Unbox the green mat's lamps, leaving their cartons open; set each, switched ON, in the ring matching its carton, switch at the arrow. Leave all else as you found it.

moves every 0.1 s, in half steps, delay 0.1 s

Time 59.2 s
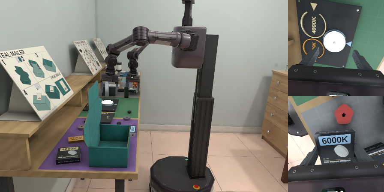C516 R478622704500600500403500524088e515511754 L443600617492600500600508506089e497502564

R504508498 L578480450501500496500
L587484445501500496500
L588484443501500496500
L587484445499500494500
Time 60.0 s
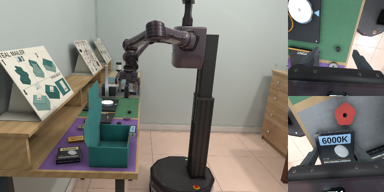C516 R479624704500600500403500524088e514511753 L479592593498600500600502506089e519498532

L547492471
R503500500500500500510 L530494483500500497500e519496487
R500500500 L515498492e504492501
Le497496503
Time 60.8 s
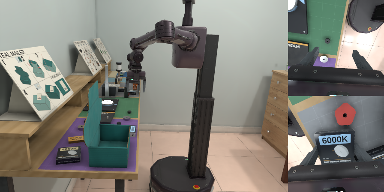C516 R479624704500600500403500524098e514511753 L488591588500600500600500506089e524498528

hold
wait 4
R502498501 L502498501
R502498504
hold
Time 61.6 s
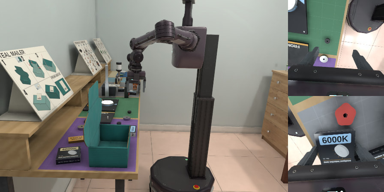C516 R479624704500600500403500524098e514511753 L488591588500600500600500506089e524498528

L502500501
hold
R501498498
R501490498
R503480500
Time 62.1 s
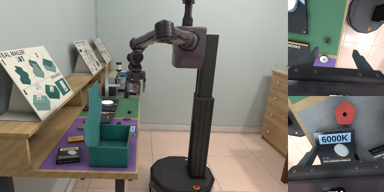C516 R479624704500600500403500524098e515511754 L488591588500600500600500506089e524498528

R503464500 L503498500
R502448501
R503436500
R504428498
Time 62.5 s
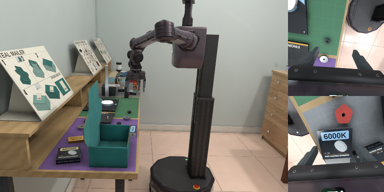C516 R479614704500600500403500524098e518507756 L488591588500600500600500506089e524498528

R512424492
R523426485
R532432480
R538442477
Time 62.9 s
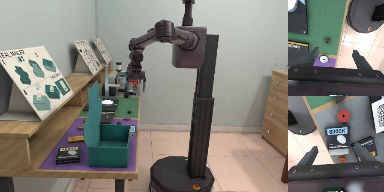C516 R482598702500600500403500524098e521501759 L488591588500600500600500506089e524498528

R533460478e499480494
R523476485e496478492
R511488493e497486495
hold
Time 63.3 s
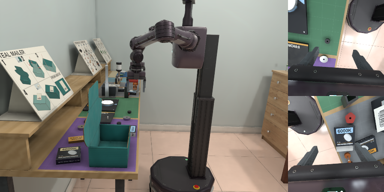C516 R488590698500600500403500524098e522497759 L488591588500600500600500506089e524498528

hold
R503500500
B501499500
B507496500
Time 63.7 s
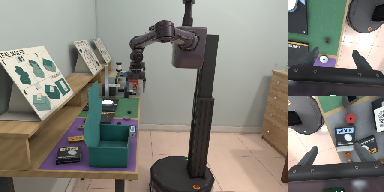C516 R488590698500600500403500524098e522497759 L488591588500600500600500506089e524498528

B518491500
B528485500
B531483500
L495500506498500499500 B528485501
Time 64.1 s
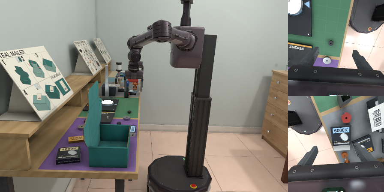C516 R479590702500600500403500524098e511497764 L480591592500600501600500506089e513498534

B518490500
hold
hold
hold
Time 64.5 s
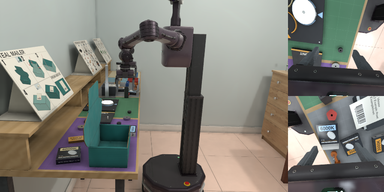C516 R472591707500600500403500524098e507497767 L472591597500600500600500506089e509498536

hold
hold
hold
hold
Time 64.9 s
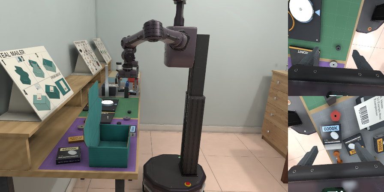C516 R473590706500600500403500524098e507497766 L473591595500600500600500506089e509498536

hold
hold
hold
R491502505500506500512 L496490507506500499513
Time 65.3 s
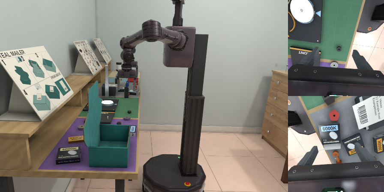C516 R473590706500600500403500524098e507497767 L473591596500600500600500506089e509498536

R479504513500514500500 L490478518513502500500
R464506522500528500500 L483460533523502501500
R449508530500540500500 L479442547533502501500
R435510537500548500500 L475426555540502502500
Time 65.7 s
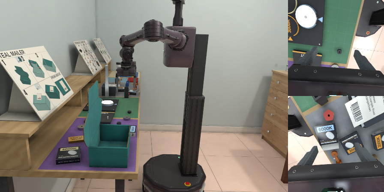C516 R466592710500600500408500539108e506499766 L470584601500599513600499505102e513498533

R426512542500554500500 L470418561544502503500
R420512546500556500500 L468414564546504501500
R419512545502556501500e472506477 L469414565546504501500
R419510545502556501500e467504470 L473422558543502502500
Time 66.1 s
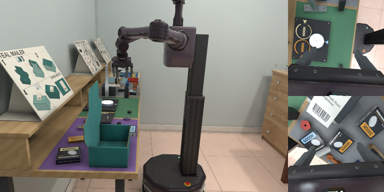C516 R449594719501600500432501573110e502501763 L463566615499589545600499503102e517498530

R422510544502556501500e464506465 L477432546537502502500
R425512544502558501500 L485450534527502502500
R426514542500556503500 L492468522517500501500
R434520539499548502500 L497486510
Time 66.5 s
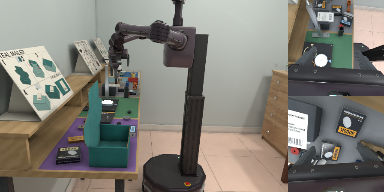C516 R431597729501600500470500595110e494503755 L458553624499576565600500501102e519500530

R448526532500538500500 L502496501503500500500
R465530520502526501500 L503498500
R481532510502516501500
R493524505
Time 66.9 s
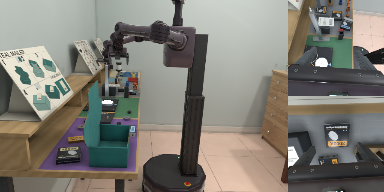C516 R420604735501600500496500600110e488509748 L458552625499574567600500501102e519500530

R502516501
hold
hold
hold
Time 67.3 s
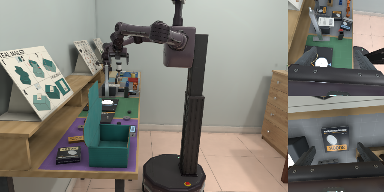C516 R420607735501600500497500600110e488511747 L458552625499574567600500501102e519500529

R503508500499500502496
R504518501
R507532501500500500496
R504540498
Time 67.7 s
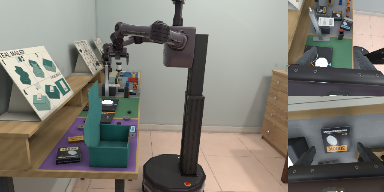C516 R420610736500600500498500600110e488513747 L458552625499574567600500501102e519500530

R504544498
R504542501502500501496
R504536501
R503528500
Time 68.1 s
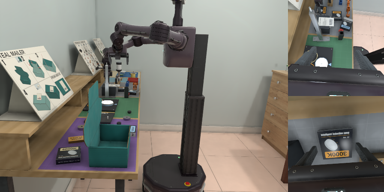C516 R420620735500600500497500600102e487518745 L458552625499574567600500501102e519500530

R503520500
R506512499
R503504500
hold
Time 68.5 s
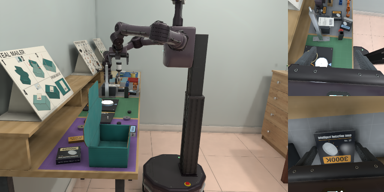C516 R420624735500600500497500600102e487520744 L458552625499574567600500501102e519500530

hold
R503498500500500500496
hold
R503498500500500500496
hold
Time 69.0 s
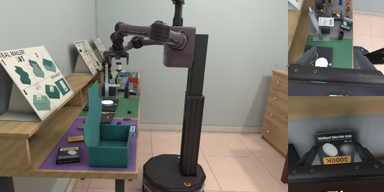C516 R420624735500600500497500600098e486521743 L458552625499574567600500501102e519500530

R506498499500500500496
hold
R503498500500500500496
hold
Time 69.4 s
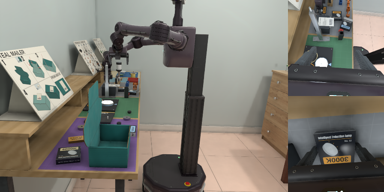C516 R420624735500600500497500600098e486521743 L458552625499574567600500501102e519500530

hold
R504498501500500500496
hold
R503498500499500502496
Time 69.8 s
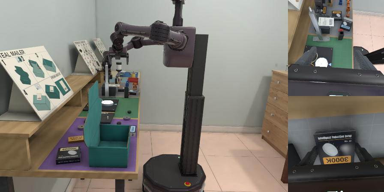C516 R420624735501600500497500600092e486521743 L458552625499574567600500501102e519500530

R503498500499500502496
R503498500500500500496
hold
R503498500500500500496
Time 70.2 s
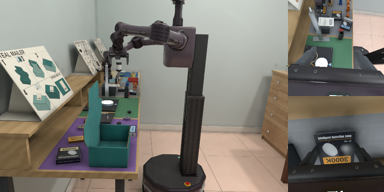C516 R420624735500600500497500600090e486521743 L458552625499574567600500501102e519500530

R504498501500500500505
hold
hold
hold
R503498500500500500505
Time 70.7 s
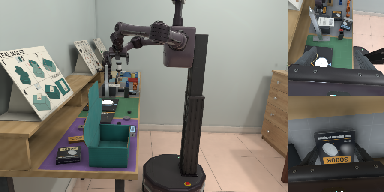C516 R420624735500600500497500600089e486521743 L458552625499574567600500501102e519500530

hold
R504498498
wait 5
R506498499
hold
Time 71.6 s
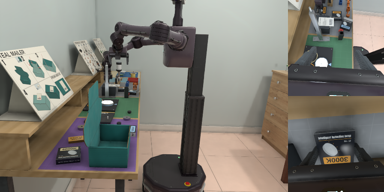C516 R420624735500600500497500600088e487520744 L458552625499574567600500501102e519500530

hold
hold
R503488500
R503476500e498482496
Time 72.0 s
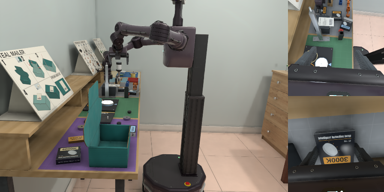C516 R420624735500600500497500600088e487520744 L458552625499574567600500501102e519500530

R503458500
R504440501
R505428497500498500500
R509422489497494500500
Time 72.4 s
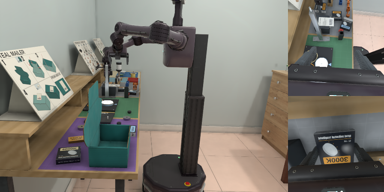C516 R420612735500600500497500600088e488512748 L458552625499574567600500501102e519500529

R521426481493488499500
R536434478489480501500
R559450482486472501500
R580464488483468502500e560484565
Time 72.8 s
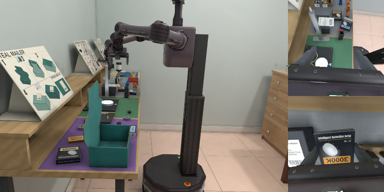C516 R428598731500600493482507598088e496505758 L458552625499574567600500501102e519500529

R595480501482468503500e575490570
R603492510481468505500e586500569
R601496503481466505500
R589496490481466505500 L503500500
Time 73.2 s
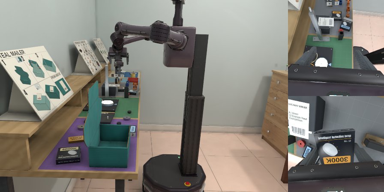C516 R449595731499598479457519588088e515505773 L458552625499574567600500501102e519500530

R566494461481468507500
R542490434481468510500
R521488409481468510500
R510486391481468510500
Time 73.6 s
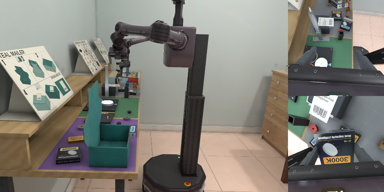C516 R459593718500594465436527572088e522507777 L458552625499574567600500501102e519500530

R505486384481468513500e463496479
R502484385482470516500e460494480 Le499494502
R504482386482472516500e458498476
R505484387482472516500
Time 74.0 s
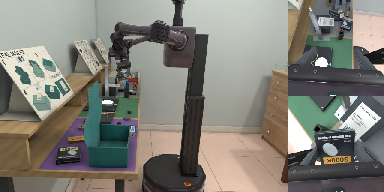C516 R459590692500588452418527550088e514506773 L458552625499574567600500501102e519499530

R504486386480470517500
R501484386479472519500 L502500501
R502484390481474520500e456510466 L501508508
R500486396481474520500e454506462 L502518517
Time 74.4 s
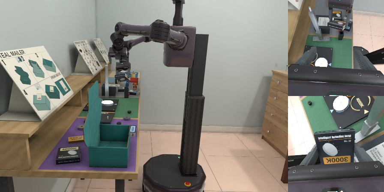C516 R460587667500580440406521527088e504508766 L458553626499574567600500501102e518499530

R494488417482474522500 L501530530
R489490441481476523500 L500542541
R489492463482478522500 L500550547
R492492475485482518500 L500548547
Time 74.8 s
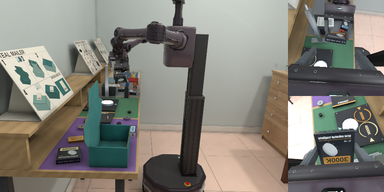C516 R458585652501571430400507506088e499511761 L457562634500574567600500501102e512501533

R498494483489488514500 L502540541
R504494485492492509500 L503534531
L503524521
L503512513
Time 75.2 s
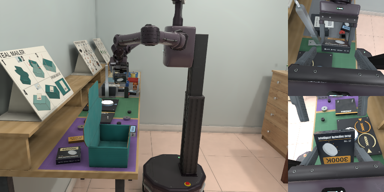C516 R457584649501567426400500499088e498512760 L457570641499574567600500501102e507504537

R503498500 L503504505
hold
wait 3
R500500500
hold
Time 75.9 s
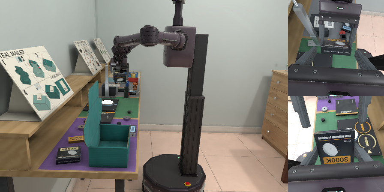C516 R457584649501567426400500499088e498512760 L457571642499574567600500501102e506504537

hold
hold
L502504504500500500497
L504510508
L504514511
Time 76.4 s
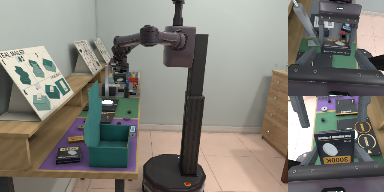C516 R457584649501567426400500499088e498512760 L457571642500574567600500501102e505505538

L503514513
L502512510
L503506505
L503502503
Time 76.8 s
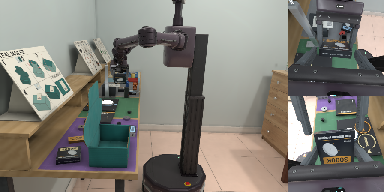C516 R457584649501567426400500499088e498512760 L458574644500574567600500501099e504506539

hold
hold
L500498500500500500497
hold
